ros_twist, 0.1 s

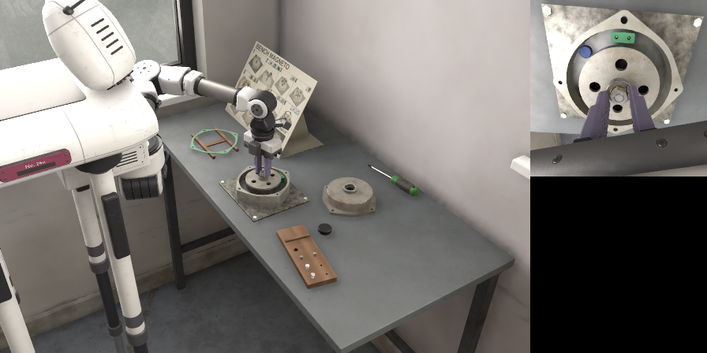R 620 19 83, 0 0 -100, 28 -96 0, 25. Base. Camera -118 -1211 1065, 42 70 -57, 85 -52 0

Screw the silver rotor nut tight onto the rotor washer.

twist: {linear: {x: 0.000, y: 0.000, z: 0.000}, angular: {x: 0.00, y: 0.00, z: 0.00}}
gripper: {position: 0.000}
cmd_vel: {linear: {x: 0.000, y: 0.000}, angular: {z: 0.00}}
